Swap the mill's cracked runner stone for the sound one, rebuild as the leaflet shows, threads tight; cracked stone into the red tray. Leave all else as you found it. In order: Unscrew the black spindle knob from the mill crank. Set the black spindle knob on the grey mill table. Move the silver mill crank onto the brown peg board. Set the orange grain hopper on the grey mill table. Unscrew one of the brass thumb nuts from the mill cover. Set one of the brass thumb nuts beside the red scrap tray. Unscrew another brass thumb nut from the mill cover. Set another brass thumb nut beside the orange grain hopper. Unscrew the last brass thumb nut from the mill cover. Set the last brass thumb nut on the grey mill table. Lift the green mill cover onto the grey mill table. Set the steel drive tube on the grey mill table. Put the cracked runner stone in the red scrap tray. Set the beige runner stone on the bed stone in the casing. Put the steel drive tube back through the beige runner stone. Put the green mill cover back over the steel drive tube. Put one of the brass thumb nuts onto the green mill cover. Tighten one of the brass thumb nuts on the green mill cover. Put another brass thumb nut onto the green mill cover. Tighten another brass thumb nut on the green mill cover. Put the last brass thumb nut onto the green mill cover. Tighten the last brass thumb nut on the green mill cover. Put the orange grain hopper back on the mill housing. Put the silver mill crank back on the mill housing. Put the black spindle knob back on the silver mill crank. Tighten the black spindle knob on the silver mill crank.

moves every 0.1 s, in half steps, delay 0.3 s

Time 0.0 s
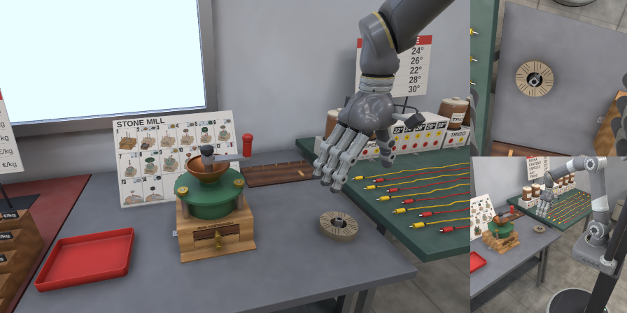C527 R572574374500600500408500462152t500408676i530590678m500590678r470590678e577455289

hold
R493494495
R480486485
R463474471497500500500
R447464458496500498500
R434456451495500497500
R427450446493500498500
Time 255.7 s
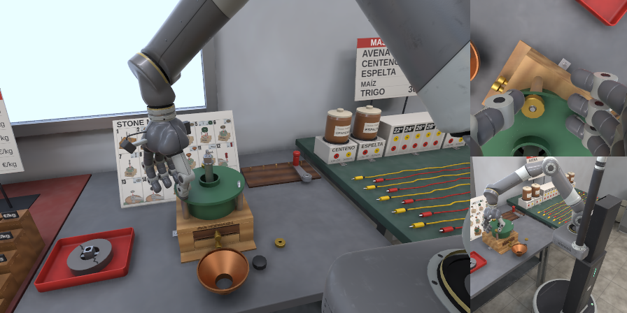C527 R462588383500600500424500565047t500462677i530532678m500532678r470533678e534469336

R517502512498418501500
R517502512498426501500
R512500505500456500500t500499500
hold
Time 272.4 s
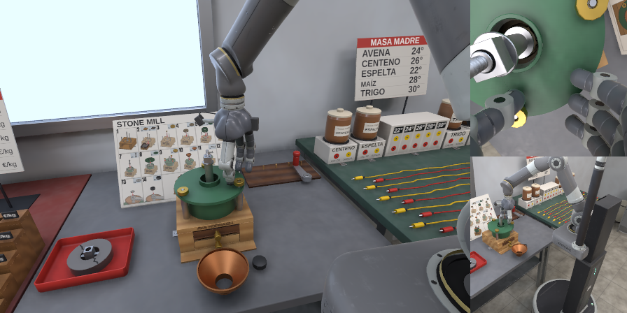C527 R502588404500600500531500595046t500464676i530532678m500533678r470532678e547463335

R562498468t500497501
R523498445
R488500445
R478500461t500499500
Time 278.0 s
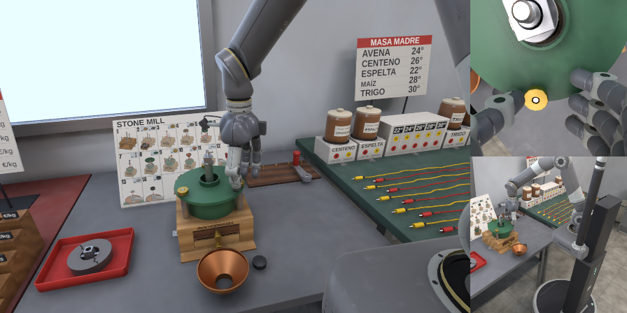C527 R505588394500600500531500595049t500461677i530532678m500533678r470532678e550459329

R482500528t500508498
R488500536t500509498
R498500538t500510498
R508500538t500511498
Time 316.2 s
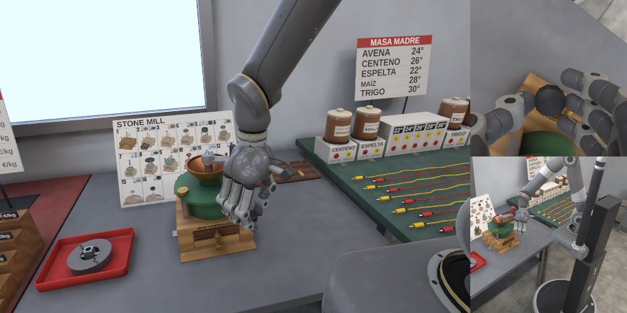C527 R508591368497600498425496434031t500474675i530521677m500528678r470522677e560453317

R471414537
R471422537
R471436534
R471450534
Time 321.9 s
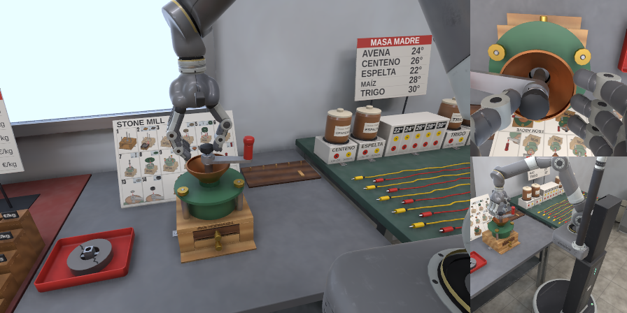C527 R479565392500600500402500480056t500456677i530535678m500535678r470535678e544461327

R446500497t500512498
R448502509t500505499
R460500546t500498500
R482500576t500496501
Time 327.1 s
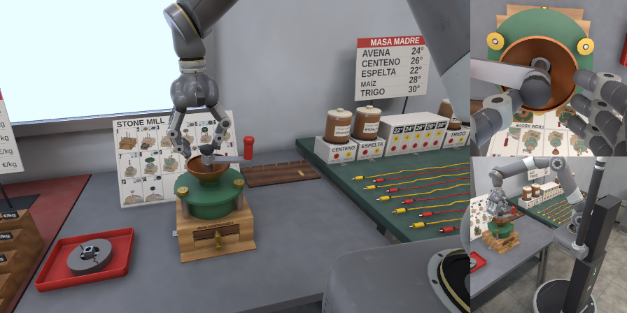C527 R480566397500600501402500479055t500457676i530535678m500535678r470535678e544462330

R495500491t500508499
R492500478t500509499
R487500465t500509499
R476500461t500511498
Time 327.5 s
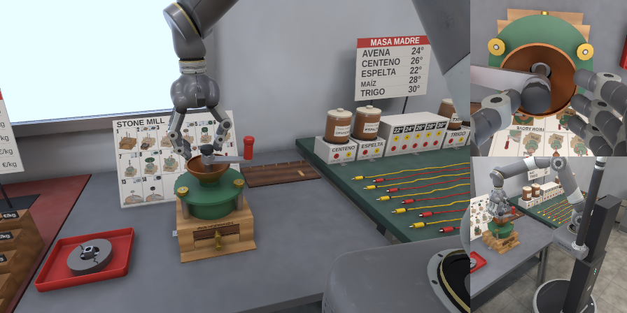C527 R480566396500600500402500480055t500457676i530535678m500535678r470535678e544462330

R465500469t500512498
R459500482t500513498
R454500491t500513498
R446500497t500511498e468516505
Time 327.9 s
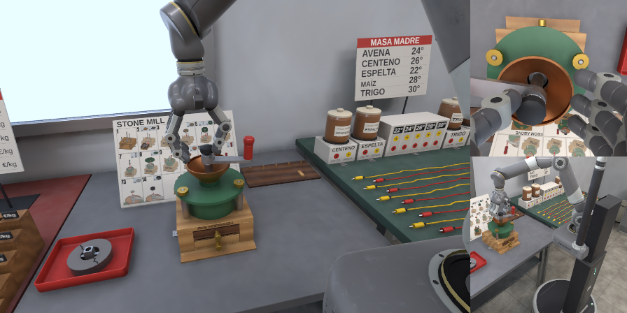C527 R478566390500600500402500480055t500457677i530535678m500535678r470535678e544461327

R445500506t500502500e460522512
R457498543t500495501
R482500576t500493501
R526504567
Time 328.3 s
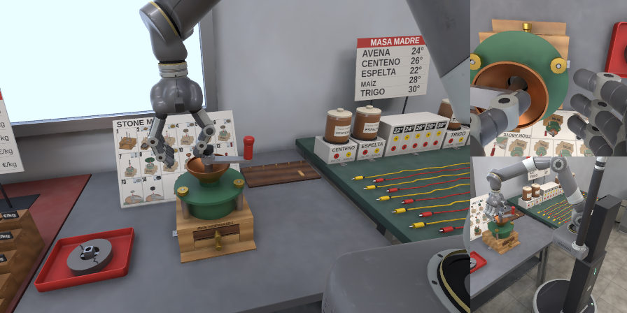C527 R468566388500600500402500480043t500469675i530535678m500535678r470535678e538464329

R555500533
R553496508
R538498500
R531504490t500497501
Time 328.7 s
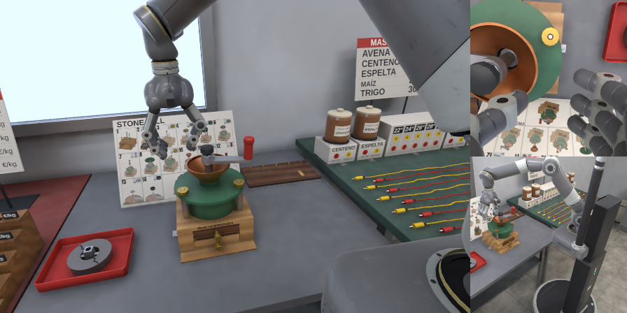C527 R468567401501600500402501480048t500464676i530535678m500535678r470535678e537468335

R530502480t500495501
R527500467
R516502456t500497501
R500502453
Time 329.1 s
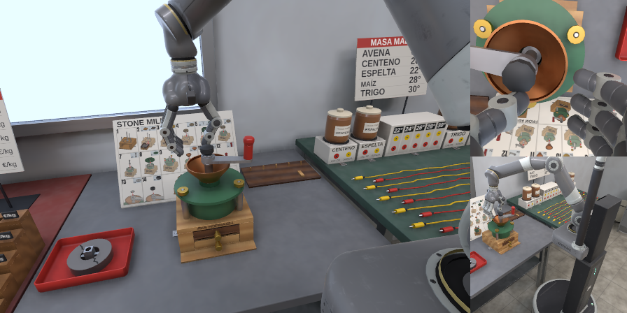C527 R475566402500600501402500479047t500466675i530535678m500535678r470535678e540465334

R490502454t500503500
R477500462t500506499
R467500473t500509498
R461500480t500511498
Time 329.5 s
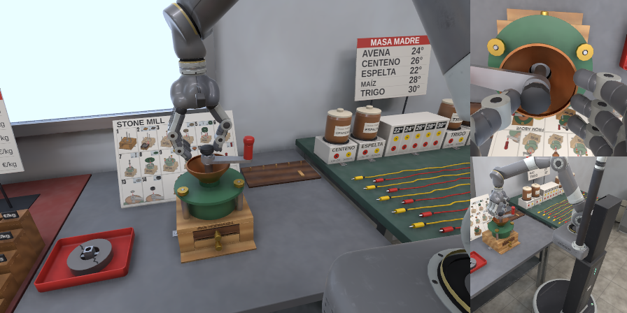C527 R479566394500600501402500479057t500455677i530535678m500535678r470535678e545461328

R457500489t500513498
R448500496t500513498
R445500509t500507499
R457500545t500500501
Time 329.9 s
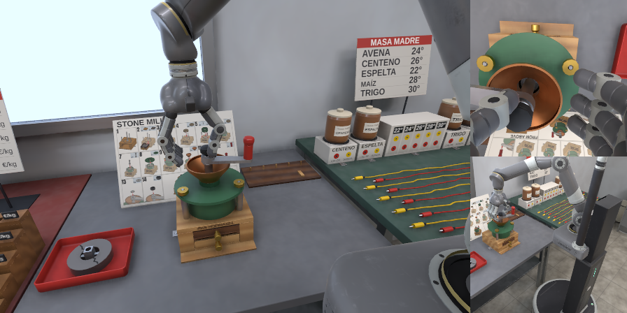C527 R474566388500600500402500481055t500458676i530535678m500535678r470535678e542462327

R481500575t500497501
R523502563t500496501
R555500533
R554496510
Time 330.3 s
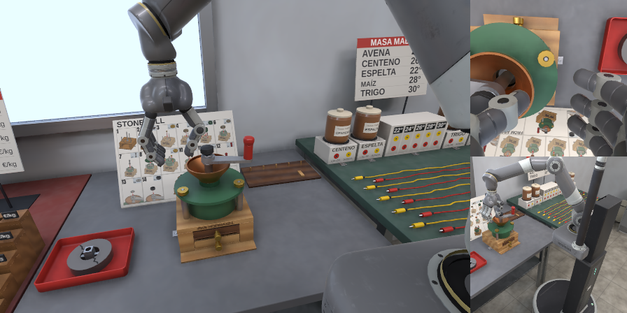C527 R464566394501600500402501480047t500466675i530535678m500535678r470535678e535468334

R540498501
R534504491
R530502480t500496500
R525500467t500496500
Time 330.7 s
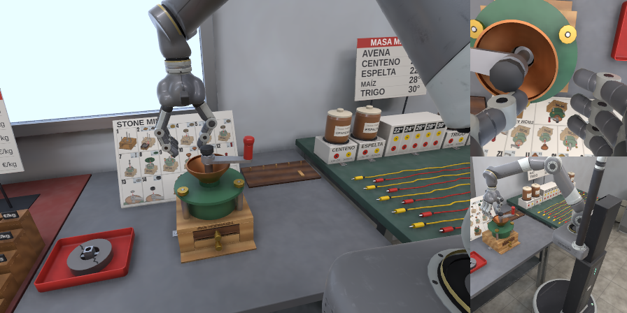C527 R473566402500600500402500479047t500465676i530535678m500535678r470535678e540466335

R516502456t500498500
R502500452
R489500455t500504500
R477500462t500506499
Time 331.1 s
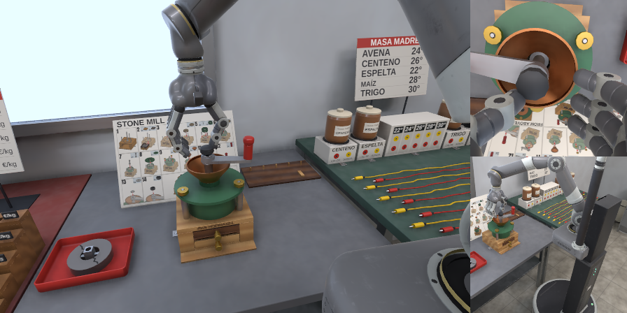C527 R479566399500600501402500479054t500459676i530535678m500535678r470535678e544462331

R473500470t500509499
R492500478t500511499
R517500489500492500500t500513498
R534500511500468500500t500511498
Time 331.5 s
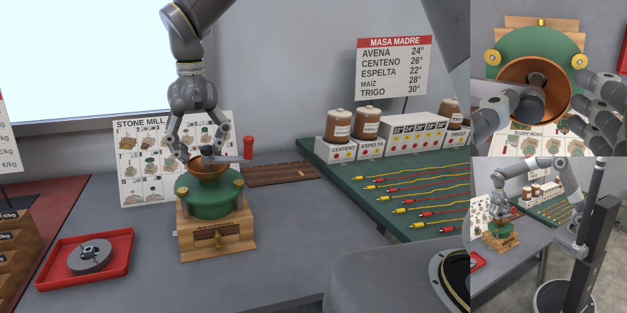C527 R478566390500600500402500480058t500454677i530535678m500535678r470535678e544461327

R537500529498444501500t500502500
R521502542498432501500t500498501
R506502542500438500500t500496501e495514525
R498502523502464499500
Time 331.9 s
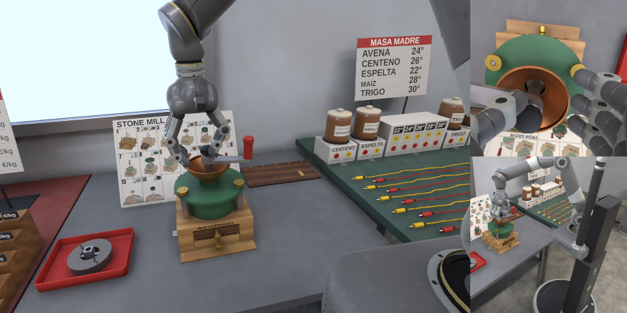C527 R482566390500600500407500464046t500466675i530535678m500535678r470535678e548459328

R497500505
R502500499500500500500
hold
R501500502500500500500
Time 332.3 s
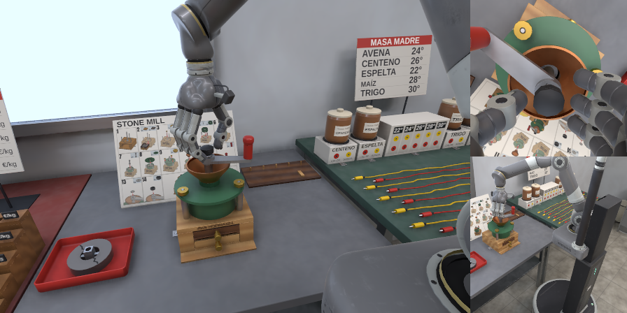C527 R483567397500600500426500433049t500463676i530535678m500535678r470535678e547461331

Rt500505500i500495500m500495500r500495500
Rt500512500i500488500m500488500r500488500
R500500500i500488500
Rt500506498i500497499m500497499r500497499
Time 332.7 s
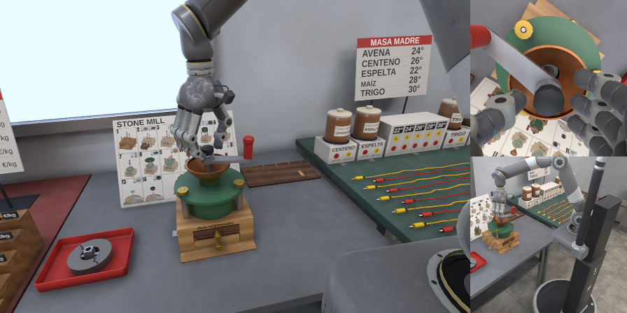C527 R483567397500600500425500433050t500463676i530535678m500535678r470535678e548461331

Rt500517493i500493497m500492497r500492497
Rt500527488i500488495m500486495r500488495
R499500498500510500500t500530487i500486496m500483495r500486496
R497498497500548500500t500531485i500488496m500479493r500488496
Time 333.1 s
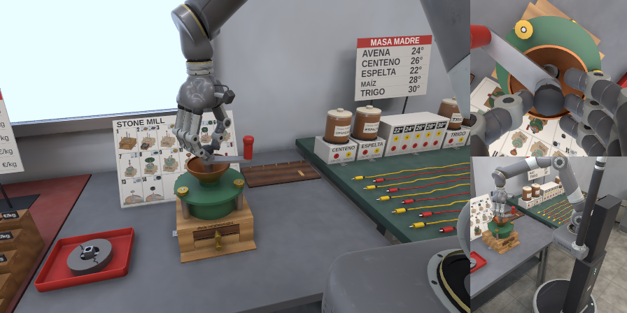C527 R483567397500600500425500433033t500471676i530525678m500527678r470525678e548461331

R496498495500586500500t500529487i500492498m500476493r500492498
R492498494500602500500t500525489i500496499r500496499
R491498495500606500500t500521492i500501501m500480495r500501501
R489498496500606500500t500516495i500505503m500483497r500505503
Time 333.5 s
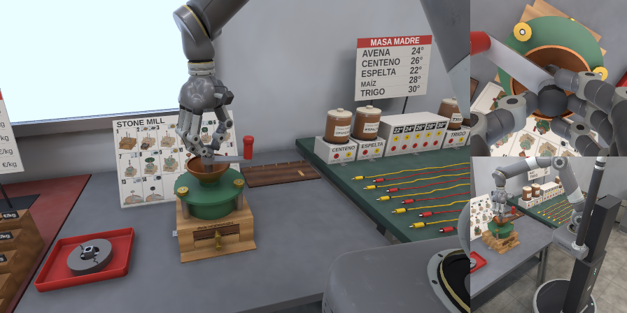C527 R484567398500600500411500454029t500478674i530511673m500530678r470511673e547461330

R488496492500606500500t500512496i500506503m500485496r500507503
R488496495500606500500t500508498i500507503m500488497r500507503
R490498498500606500500t500506498i500507502m500490497r500506502
R493498501500606500500t500504499i500507502m500492498r500506502
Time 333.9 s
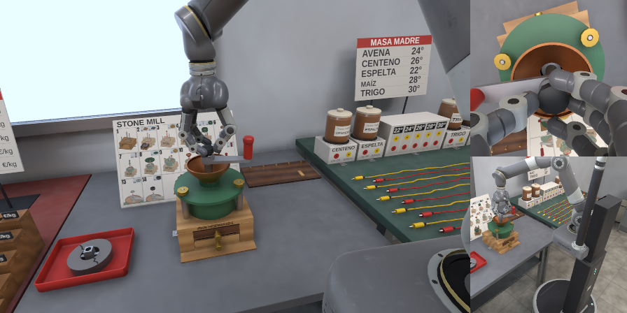C527 R485567398500600500402500521028t500478674i530510673m500529678r470510673e545461328

R492498499501606502500m500492498
R496498501501606502500t500506498e480502482
R498498501500606500500t500510497i500500501m500491498r500500499
R498498501500606500500t500512496i500498499r500499499
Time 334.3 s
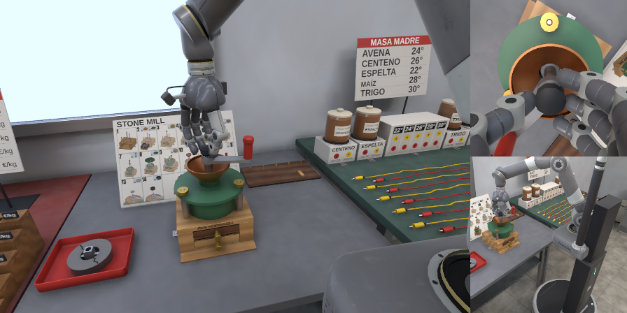C527 R484567397500600499455501589031t500473676i530519676m500527678r470518677e541461325

R498500501500604500500m500490497r500498499
R500498503502604499500t500512496i500498499m500489497r500498500
R501498504502604499500t500511497
R503498503500588500500
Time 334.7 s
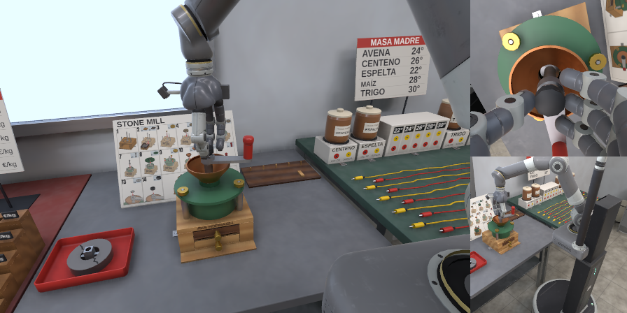C527 R483567396500600499524501597031t500474676i530520677m500527679r470519676e537462322

R504500502501548502500t500510497
Rt500509498r500501501
R503498503500502500500t500507498i500501501m500491498
Ri500502501r500502501
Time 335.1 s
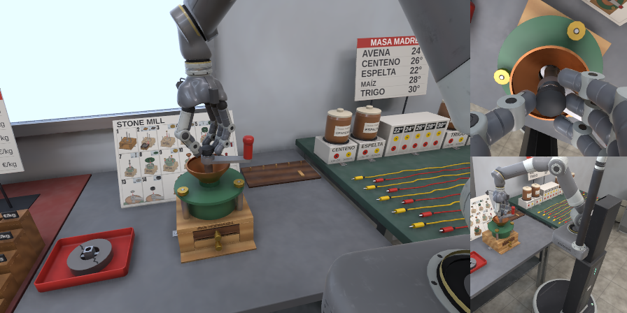C527 R483567396500600499586500552030t500475675i530518676m500528679r470517676e534463319

Rt500505499m500492498
R504498502502516499500t500504499i500502501m500493498r500502500
R503500503502556499500t500503499r500502500
R503500503500576500500t500503499i500502500m500494498r500503500
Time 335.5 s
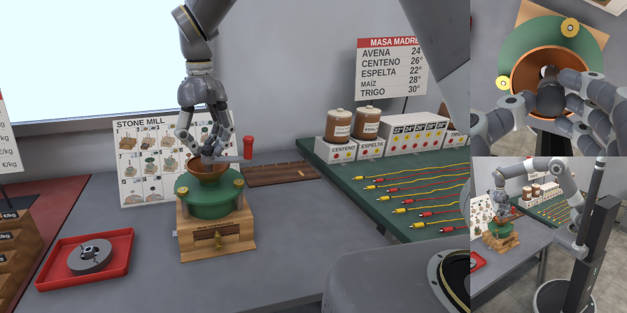C527 R483567397500600500587501549030t500474676i530519677m500528679r470519677e534463319

R501500502500550500500m500493498r500502500
Rt500505499r500501500
Rt500509498i500499500m500491498r500498500
Rt500512496i500497499m500490497r500496499
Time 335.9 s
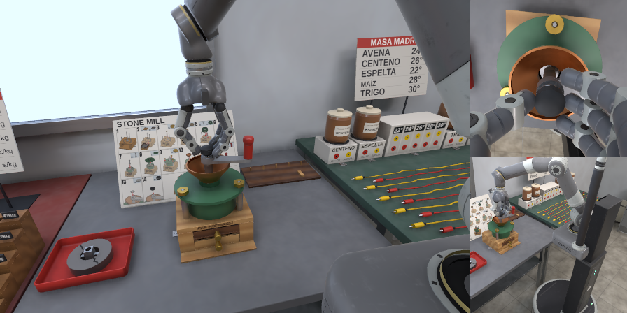C527 R483567397500600500599500513032t500473676i530521677m500527679r470521677e532463318

Rt500508497i500498499m500493498r500498499
Rt500501500i500501500m500498500r500501500
Rt500498500i500503501m500501500r500504501
Rt500496500i500505501m500502500r500505501
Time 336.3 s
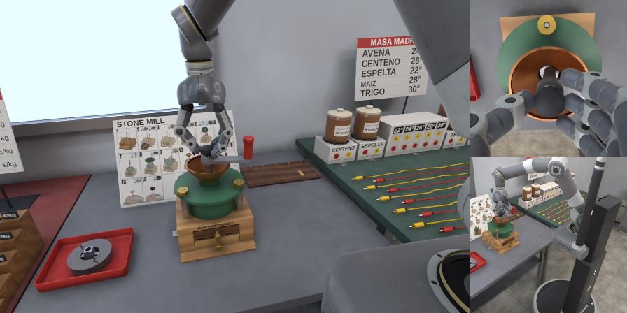C527 R483567397500600500599500510031t500473676i530520677m500527679r470519677e532463318

Rt500496500i500505501m500503500r500506501
Rt500494500i500507500m500505500r500507500
Rt500491499i500511500m500507499r500511500
Rt500493499m500505499
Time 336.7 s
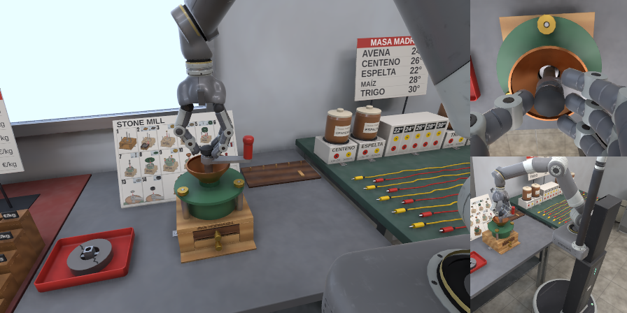C527 R483567397500600500599500510037t500470676i530524677m500530679r470524677e532463318

Ri500507501
Rr500503501
R502494499
R502482499
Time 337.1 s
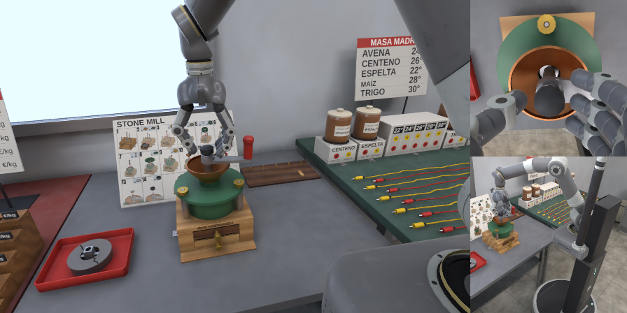C527 R483567397500600500599500510050t500462676i530534678m500536678r470534678e532463318

R501468502
R500450503
R499436508t500494500i500506500m500506500r500507500
R498426520t500486500i500515500m500514500r500515500
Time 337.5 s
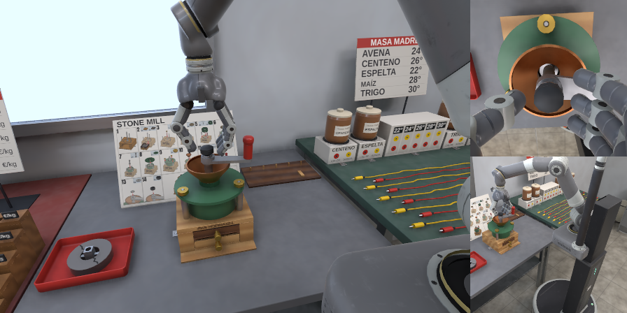C527 R483563397500600500599500510051t500462675i530535678m500536678r470535678e533462317

R498424535t500478501i500523500m500522500r500523500
R497430541t500480500i500520499m500520500r500520499
R496440539t500486500i500513499r500513499
R497456528
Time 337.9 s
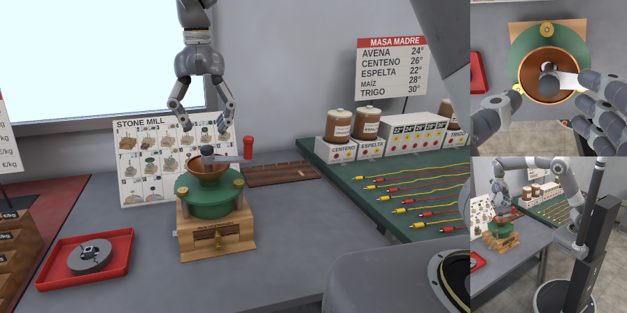C527 R483547401500600501599500510073t500451676i530548679m500548678r470548679e535462318

R498472520i500502500r500502500
hold
R500498503
hold
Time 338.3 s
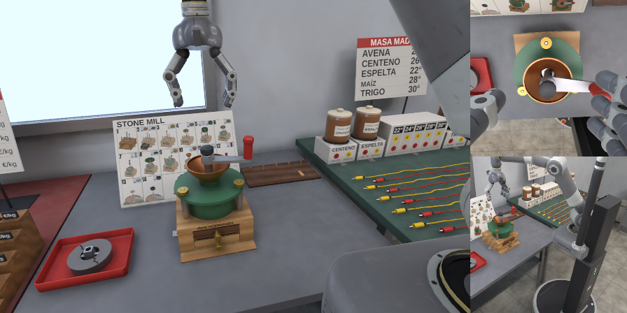C527 R482537408500600500599500510099t500438676i530560678m500560678r470560678e533464323

hold
hold
hold
hold
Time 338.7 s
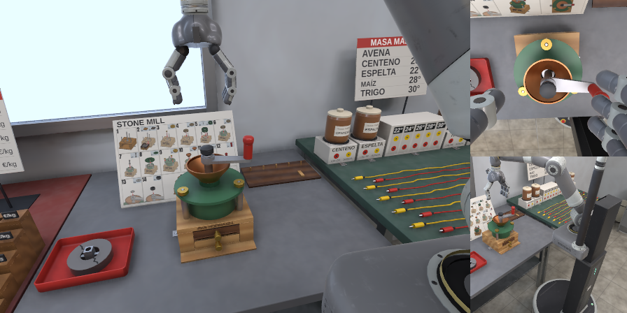C527 R482537408500600500599500510099t500438676i530560678m500560678r470561678e533465323

hold
hold
hold
hold
